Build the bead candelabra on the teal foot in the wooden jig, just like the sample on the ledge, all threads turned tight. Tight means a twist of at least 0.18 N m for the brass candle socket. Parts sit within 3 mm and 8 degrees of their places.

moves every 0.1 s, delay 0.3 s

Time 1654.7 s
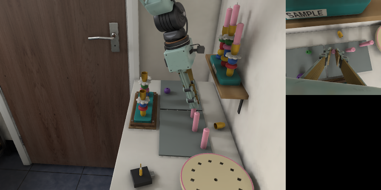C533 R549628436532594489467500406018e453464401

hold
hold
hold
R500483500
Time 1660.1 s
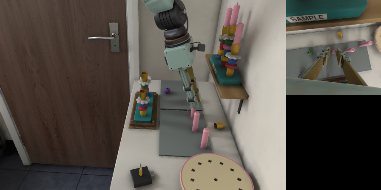C533 R550621436533594489466500406030e450459400

hold
hold
hold
R500500500
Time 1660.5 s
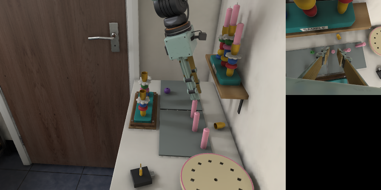C533 R549616436532594489466500406036e449456399

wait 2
R500515500
R500530500
R501533500
R500522499
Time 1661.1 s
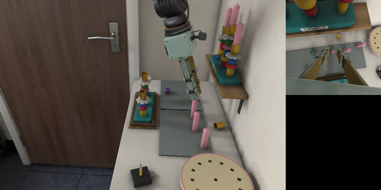C533 R549616436532594489466500406036e449458399

R500510500
hold
hold
R500499500500500500478
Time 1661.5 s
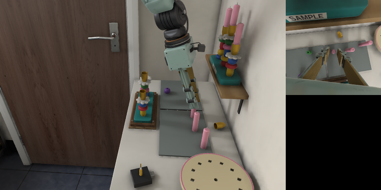C533 R550628436532594488466500406036e453464401

hold
hold
hold
hold
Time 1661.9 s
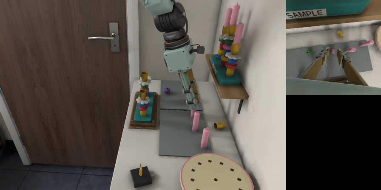C533 R550628436532594488466500406035e453464401

hold
R500500500500500500493
R500500500500500500504
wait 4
R500491500
R500484500
R499490500
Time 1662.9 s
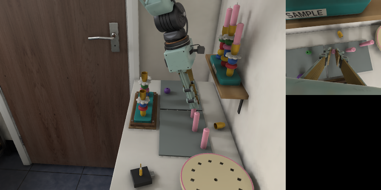C533 R550628436532594488466500406018e453464401

R500504500
R501512500
R500510500
R500506500
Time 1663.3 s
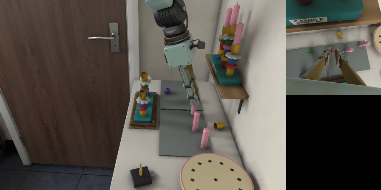C533 R549624436532594489466500406018e452462401

hold
hold
hold
R500500500500500500511
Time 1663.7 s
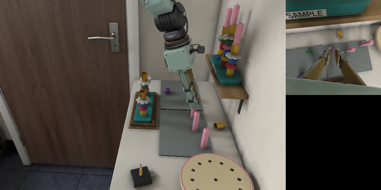C533 R550628436532594488466500406018e453464401

hold
hold
hold
hold
